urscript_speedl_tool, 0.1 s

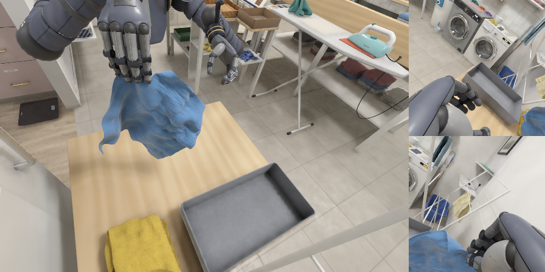R -90 217 308, 10 91 -39, 23 -41 -89, 0, tips 16 35 123, 22 48 125, 4 44 124, -12 47 122, -27 49 110. L 82 330 522, -35 43 -83, -94 -18 30, 36, tips 15 -21 124, 21 -72 125, 4 -73 125, -12 -73 122, -28 -75 109. Base. Camera 1389, 9 77 63, 99 -12 0

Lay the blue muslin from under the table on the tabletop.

speedl(in_tool([0.000, 0.000, 0.000, 0.00, 0.00, 0.00]), a=5) # right
rq_move(255) # right
set_thumb([0.000, 0.000, 0.000]) # right
set_index([0.000, 0.000, 0.000]) # right
set_middle([0.000, 0.000, 0.000]) # right
set_ring([0.000, 0.000, 0.000]) # right
set_little([0.000, 0.000, 0.000]) # right
speedl(in_tool([0.050, 0.042, 0.075, 0.36, 0.18, -0.52]), a=5) # left
rq_move(160) # left
set_thumb([0.000, 0.000, 0.000]) # left
set_index([0.000, 0.000, 0.000]) # left
set_middle([0.000, 0.000, 0.000]) # left
set_ring([0.000, 0.000, 0.000]) # left
set_little([0.000, 0.000, 0.000]) # left
set_base([0.000, 0.000, 0.00])
